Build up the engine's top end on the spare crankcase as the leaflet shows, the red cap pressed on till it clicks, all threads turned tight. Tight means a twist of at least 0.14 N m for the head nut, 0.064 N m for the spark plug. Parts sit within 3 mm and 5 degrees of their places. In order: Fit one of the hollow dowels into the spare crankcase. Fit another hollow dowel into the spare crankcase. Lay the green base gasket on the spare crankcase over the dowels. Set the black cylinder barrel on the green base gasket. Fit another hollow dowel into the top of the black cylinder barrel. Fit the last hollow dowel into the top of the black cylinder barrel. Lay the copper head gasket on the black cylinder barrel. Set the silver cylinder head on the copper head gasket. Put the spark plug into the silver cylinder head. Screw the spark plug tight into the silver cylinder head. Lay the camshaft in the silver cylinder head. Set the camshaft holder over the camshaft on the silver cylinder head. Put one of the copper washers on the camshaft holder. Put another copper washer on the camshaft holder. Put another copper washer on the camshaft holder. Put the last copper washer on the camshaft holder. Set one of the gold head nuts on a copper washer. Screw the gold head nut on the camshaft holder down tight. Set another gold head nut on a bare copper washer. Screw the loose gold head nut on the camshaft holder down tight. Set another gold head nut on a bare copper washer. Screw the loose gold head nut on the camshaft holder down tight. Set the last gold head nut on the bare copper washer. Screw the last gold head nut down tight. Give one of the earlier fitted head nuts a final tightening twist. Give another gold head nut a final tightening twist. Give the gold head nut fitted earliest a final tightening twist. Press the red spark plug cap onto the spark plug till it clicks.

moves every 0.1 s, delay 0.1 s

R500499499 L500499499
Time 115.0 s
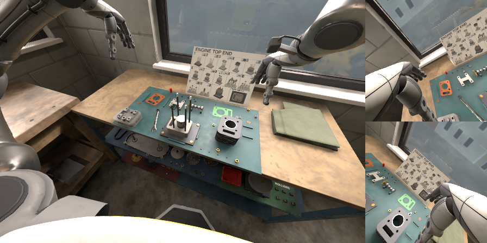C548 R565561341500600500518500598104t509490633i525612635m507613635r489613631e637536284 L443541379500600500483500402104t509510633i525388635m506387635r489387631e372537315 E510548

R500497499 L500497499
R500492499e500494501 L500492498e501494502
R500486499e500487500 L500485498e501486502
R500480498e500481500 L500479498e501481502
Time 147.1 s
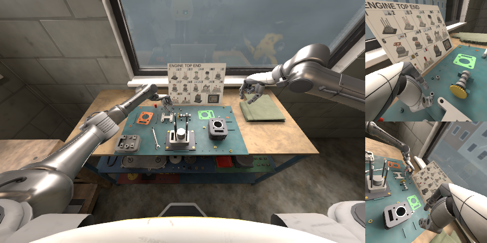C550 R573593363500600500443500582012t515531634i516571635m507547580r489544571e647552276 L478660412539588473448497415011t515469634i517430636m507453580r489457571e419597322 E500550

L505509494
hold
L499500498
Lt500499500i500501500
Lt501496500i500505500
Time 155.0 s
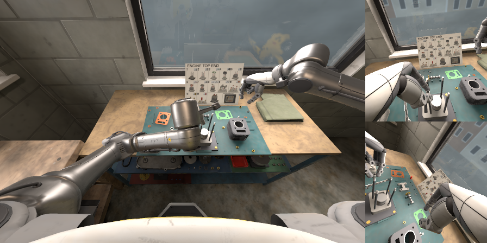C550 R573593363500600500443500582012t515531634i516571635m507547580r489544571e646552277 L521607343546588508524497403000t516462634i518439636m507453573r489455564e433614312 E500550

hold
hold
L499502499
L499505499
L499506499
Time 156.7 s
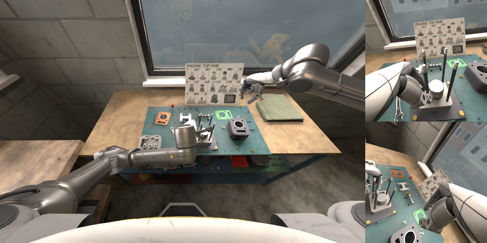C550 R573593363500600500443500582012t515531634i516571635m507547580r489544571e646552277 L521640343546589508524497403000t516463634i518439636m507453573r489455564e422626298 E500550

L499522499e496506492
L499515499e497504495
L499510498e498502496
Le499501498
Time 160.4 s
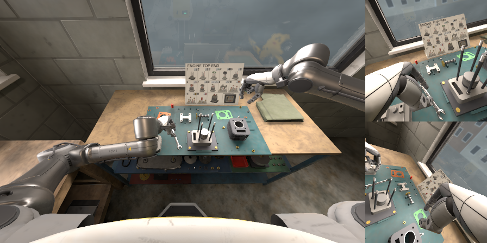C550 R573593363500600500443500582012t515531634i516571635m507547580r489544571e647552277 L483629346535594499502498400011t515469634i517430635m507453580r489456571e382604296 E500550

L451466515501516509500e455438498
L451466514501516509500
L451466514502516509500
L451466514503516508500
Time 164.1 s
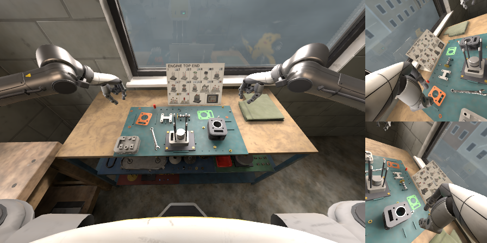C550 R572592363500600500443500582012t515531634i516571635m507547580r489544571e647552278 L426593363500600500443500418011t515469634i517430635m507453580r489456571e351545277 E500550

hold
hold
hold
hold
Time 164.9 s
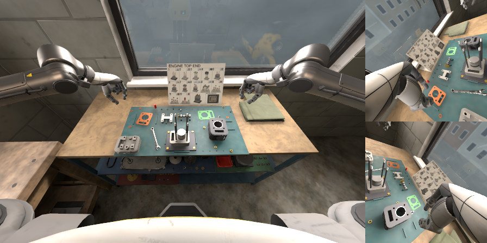C550 R573593363500600500443500582012t515531634i516571635m507547580r489544571e647552277 L427593363500600500442500418011t515469634i517430635m507453580r489456571e351545277 E500550

Rt498492502i499511502
Rt496478502i499525502
Rt495467500i500532500
Rt495467497i501531497
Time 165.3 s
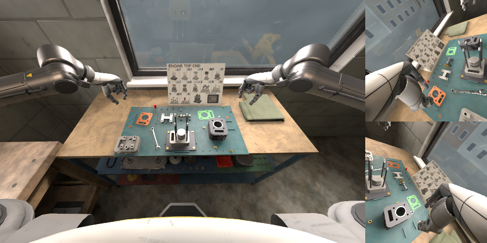C550 R573593363500600500443500582043t512511637i515594638m507547580r489544571e647552277 L426593363500600500442500418011t515469634i517430635m507453580r489456571e351545277 E500550

hold
hold
hold
hold
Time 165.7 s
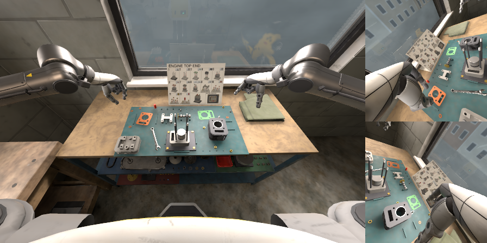C550 R573593363500600500443500582072t509490633i516610635m507547580r489544571e647552277 L426593363500600500442500418011t515469634i517430635m507453580r489456571e351545277 E500550

R498506504500502500500t501505501i500497501
R496514510500504500500t501509501i500494501
R492525519500506501500t502511500i500491500
R489533527501508501500t502511500i500490500
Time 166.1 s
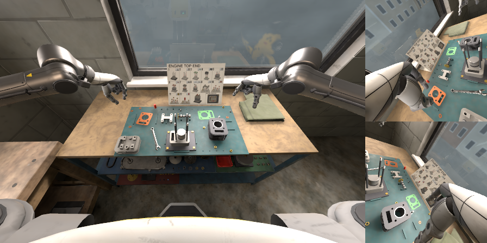C550 R571599368499600500447500585060t510499634i516604636m507547580r489544571e645558282 L426593363500600500442500418011t515469634i517430635m507453580r489456571e351545277 E500550

R487541533501510501500t502510499i500491499
R485545535501511501500t502510496i500490496
R484547536501512501500t503510492i500490492
R485546537502512501500t503510490i500490490
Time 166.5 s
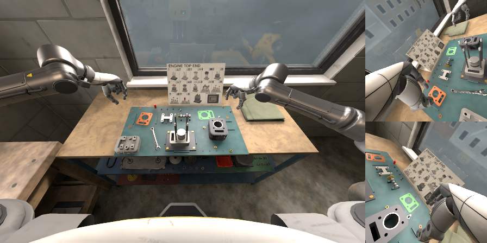C550 R565617382497600499461500592040t513512630i517590632m507547580r489544571e635575293 L426593362500600500443500418011t515469634i517430635m507453580r489456571e351545277 E500550

R485546537502511501500t502510492i500491492
R485547536502511501500t502510496i500490496
R485547537502512501500i501490498
R485546536502512501500i501490499
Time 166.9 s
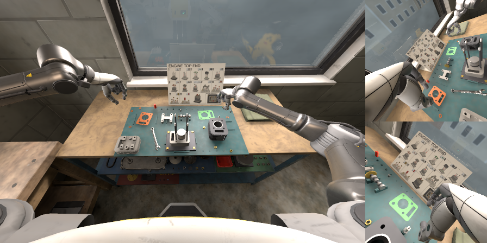C550 R559638399495600500477499597022t515524623i517578624m507547580r489544571e620590302 L426593362500600500443500418011t515469634i517430635m507453580r489456571e351545277 E500550

R486542534502511500500t501503500i501494500
R488538530502510500500t501503500i501495500
R491528523503508500500t501504500
R494519514503505500500t501505500i500498500e478509509
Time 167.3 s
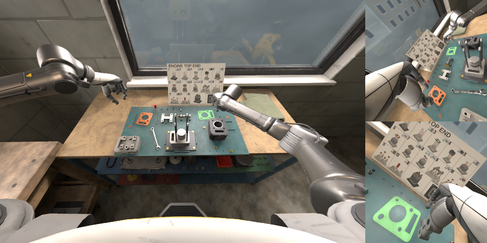C550 R554654412495600501491498600015t516527623i518570624m507547580r489544571e605600308 L427593362500600500443500418011t515469634i517430635m507453580r489456571e351545276 E500550

R497508506502503500500t500502499i500498499
Rt500504499i500495499m500500498r500500499
Rt500501500i500499500m499500500r500500501
R501499499t500502500i500501500
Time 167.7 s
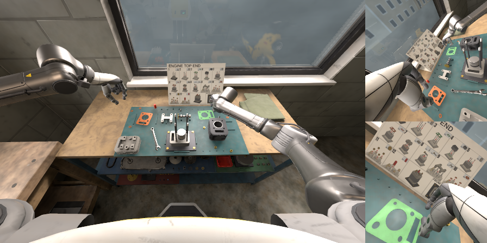C550 R553656414495600503493497600009t517531622i518567623m507547579r489544570e602601309 L427593362500600500442500418011t515469634i517430635m507453580r489456571e351545277 E500550

Rm500500501
Ri500502500
R500502500
R499506500
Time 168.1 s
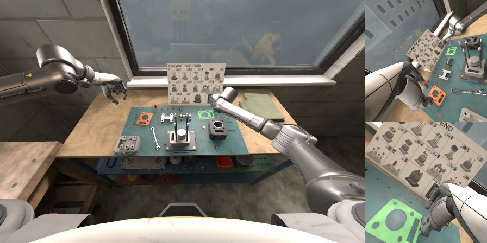C550 R553657414495600503493497600010t517532622i518570623m507547580r489544572e602601309 L427593362500600500442500418011t515469634i517430635m507453580r489456571e351545277 E500550

R499511500500499500500
R499517501
R498518501
R498514499
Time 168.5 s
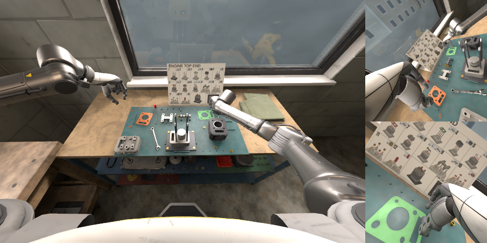C550 R552663415495600503492497600010t517532622i518570623m507547580r489544572e599603310 L427593362500600500442500418011t515469634i517430635m507453580r489456571e351545277 E500550

R500508499
hold
hold
Rt500499501
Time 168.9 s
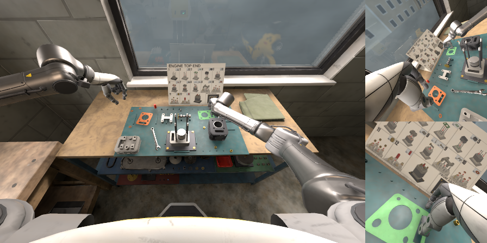C550 R552665415495600503492497600010t517532622i518570623m507547580r489544572e598604310 L427593362500600500442500418011t515469634i517430635m507453580r489456571e351545277 E500550

Ri499500501
Rt500502501i500497501
Rt500504500i500496500
Rt501505500i501495500
Rt501505500i501495500
Rt501504500i501495500
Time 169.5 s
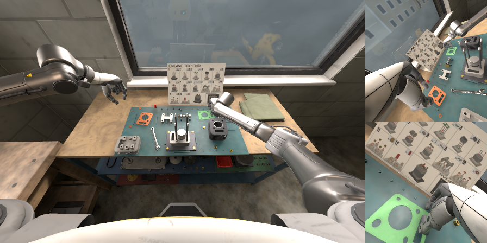C550 R552665415495600503492496600004t517536622i519566623m507547580r489544572e598604310 L427593362500600500442500418011t515469634i517430635m507453580r489456571e351545277 E500550

Rt501504500i500496500
Rt500504498i500496498r500500499
Rt501515494i502486492m500500497r500500497
Rt503524489i505477486
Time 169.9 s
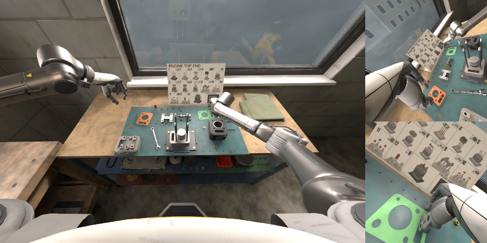C550 R552665415495600503492496600002t517537622i519564624m507547580r489544571e598604310 L427593362500600500442500418011t515469634i517430635m507453580r489456571e351545277 E500550

Rt503527487i506475484m500500496r500500497
Rt503528487i506474484m500500497r500500497
Rt503528487m500500497r500500497
Rt503527487m500500497r500500497
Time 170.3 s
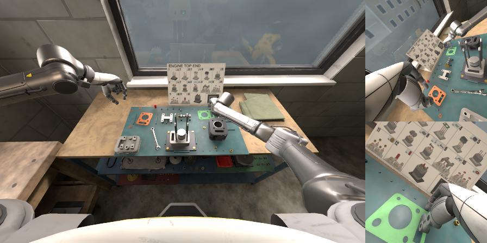C550 R552665415495600503492496600002t518538622i519564624m507547575r489544567e598604310 L427593362500600500442500418011t515469634i517430635m507453580r489456571e351545277 E500550

Rt503527486i506474483m500500497r500501497
Rt503527486m500500497r500501497
R501499498t503527486m500500497r500501497
R501496498t503527486m500500497r500501497
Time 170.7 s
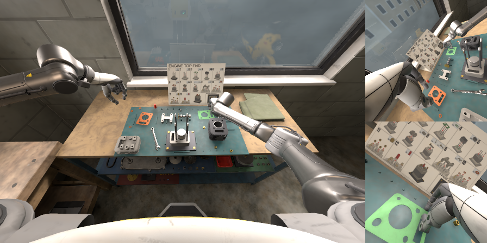C550 R552665415495600503492496600002t518538622i519564624m507547572r489545563e598604309 L427593362500600500442500418011t515469634i517430635m507453580r489456571e351545277 E500550

R501491499t503527486m500500497
R501486499t503527486m500501498r500501498
R498481497500496500500t503527487m500501498r500501499
R494476494500491500500t503527487
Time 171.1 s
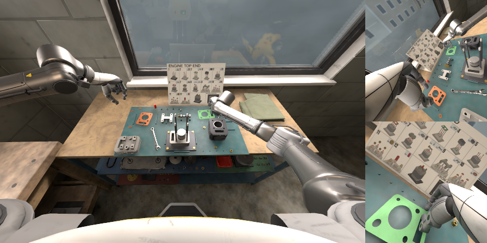C550 R552661414495600503492497600002t518538622i519564624m507548568r489546561e600602309 L427593362500600500442500418011t515469634i517430635m507453580r489456571e351545277 E500550

R488473490500484500500t503527486
R484472487500478501500t503527486
R481471485499474501500t503527486
R479469484499471500500t503527486e512467511
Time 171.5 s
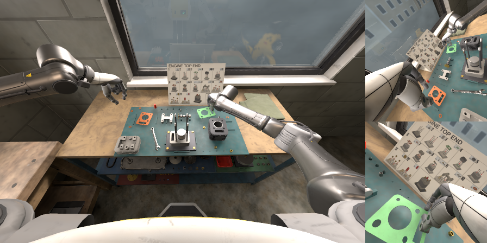C550 R546651410494600502467496594002t518538623i519564624m507548567r489547560e606594311 L427593362500600500442500418011t515469634i517430635m507453580r489456571e351545277 E500550

R478468483500470500500t503527486
R478468483499470501500t503527486
R477468483499470501500t503527486
R476467483499469501500t503527486
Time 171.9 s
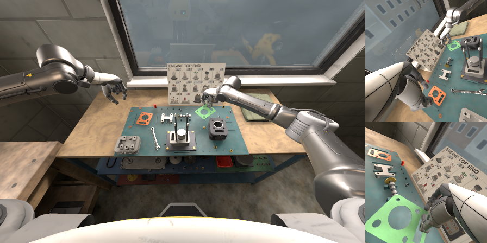C550 R537638404495600499430497571002t518538623i519564624m507548567r489547560e609581316 L427593362500600500442500418011t515469634i517430635m507453580r489456571e351545277 E500550

R477468482499469501500t503527486
R477468482499470501500t503527486
R477470481499470500500t503527486
R477472479499469500500t503527486
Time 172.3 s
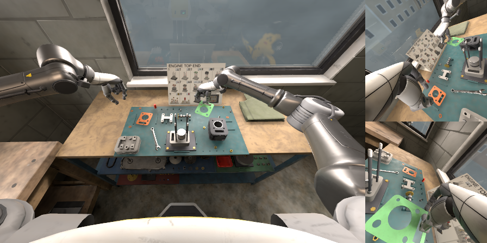C550 R527625396495600497406496535002t518538623i519564624m507548567r489547560e605574321 L427593362500600500442500418011t515469634i517430635m507453580r489456571e351545277 E500550

R477475477499469500500t503527486
R477477475498470500500t503527486
R477479474498470500500t503527486
R477481472499469500500t503527486
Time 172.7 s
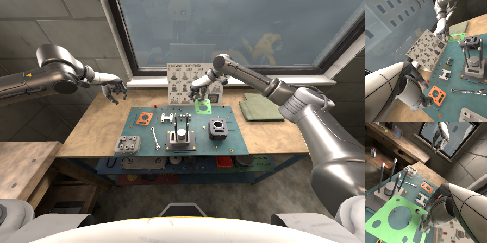C550 R517616387497600495400497491002t518538623i519564624m507548567r489547560e596569327 L427593362500600500442500418011t515469634i517430635m507453580r489456571e351545277 E500550

R477484470499470500500t503527486
R477486468499470500500t503527486e472491512
R477488467499470500500t503527486e470492512
R477489466499470500500t503527486e469494511
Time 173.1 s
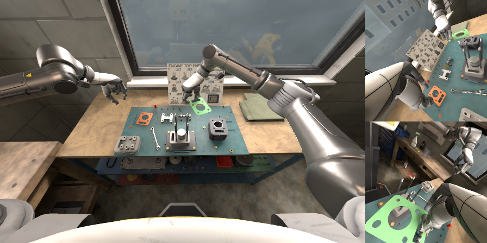C550 R507609374500600494414497449002t518538623i519564624m507548567r489547560e587566331 L427593362500600500442500418011t515469634i517430635m507453580r489456571e351545276 E500550

R477490465499470500500t503527486e468495510
R477490465499469500500t503527486
R477490465499469500500t503527486
R477490464499470499500t503527486e464493507
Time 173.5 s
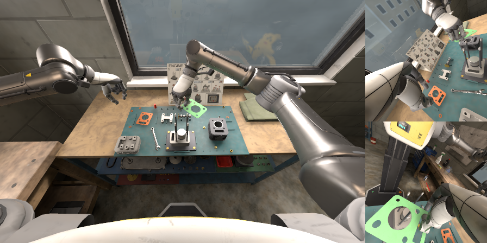C550 R498605360502600495444497417002t518538623i519564624m507548567r489547560e575564335 L427593362500600500442500418011t515469634i517430635m507453580r489456571e351545277 E500550

R478490465500471499500t503527486e467482507
R479491467500472500500t503527486e468472507
R482493471499476500500t502527486e471472505
R486495477499480500500t502527486e474476503
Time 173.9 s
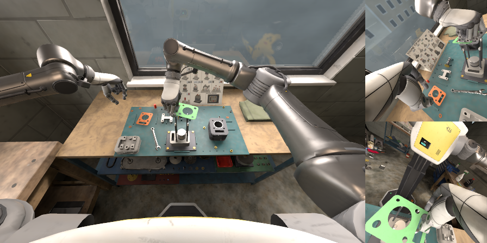C550 R488602347504600496483497402002t518538623i519564624m507548567r489547560e563555337 L427593362500600500442500418011t515469634i517430635m507453580r489456571e352545277 E500550

R491500483500486500500t502527486e481486501
R496506490500492500500t502527486e489498500
R499508495t502527486e493503500
R501505498t502527486e496504500
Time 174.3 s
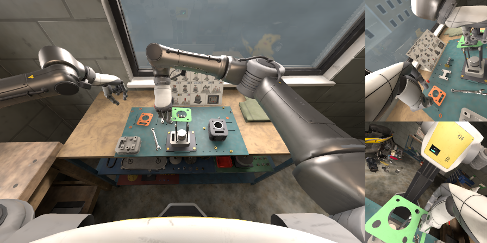C550 R485604341505600497500497400002t518538623i519564624m507548567r489547560e558552338 L427594362500600500442500418011t515469634i517430635m507453580r489456571e352546277 E500550

Rt502527486
Rt502527486
Rt502527486
Rt502527486
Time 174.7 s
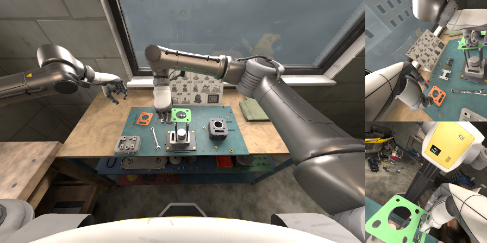C550 R485604341505600496500496400002t518538623i519564624m507548567r489547560e558552338 L427593362500600500442500418011t515469634i517430635m507453580r489456571e352545277 E500550

Rt502527486
R502499499t502527486
Rt502527486
Rt502527486
Rt502527486
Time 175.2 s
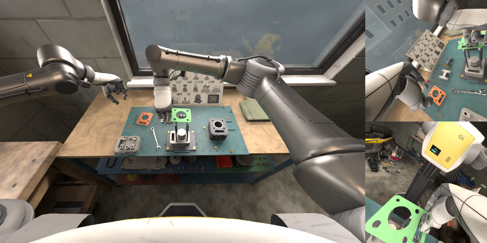C550 R485604341505600496500496400002t518538623i519564624m507548567r489547560e559552338 L427593362500600500442500418011t515469634i517430635m507453580r489456571e352545277 E500550

Rt502527486
Rt502527486
R502502498501499499500t502527486
R502506498501499498500t502527486
R502508498501499498500t502527486
R502509498501499498500t502527486
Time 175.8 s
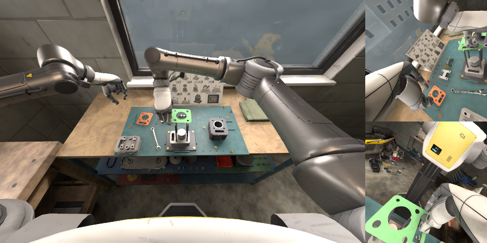C550 R485606341508600497501497400002t518538623i519564624m507548567r489547560e558553338 L427593362500600500442500418011t515469634i517430635m507453580r489456571e352545277 E500550

R502509498t502527486
R502508499t502527486
Rt502527486
R501501499t502527486
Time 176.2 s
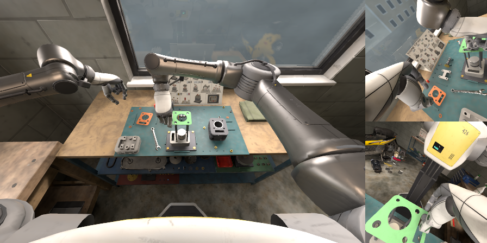C550 R486610341509600498502498400002t518538623i519564624m507548567r489547560e557555337 L427593362500600500442500418011t515469634i517430635m507453580r489456571e352545277 E500550

Rt502527486
R501499498t502527486
Rt502527486
R501501499t502527486
R501504499t502527486
R501506499t502527486
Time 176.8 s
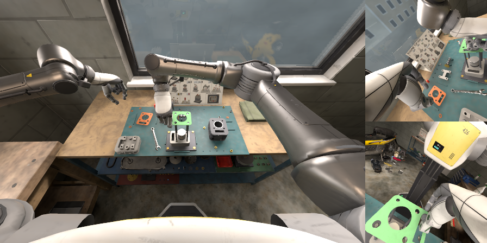C550 R485611341509600498502498400002t518538623i519564624m507548567r489547560e557555337 L427593362500600500442500418011t515469634i517430635m507453580r489456571e352545277 E500550

R501507499t502527486
R501509498t502527486
R501512498t502527486
R501519499t502527486
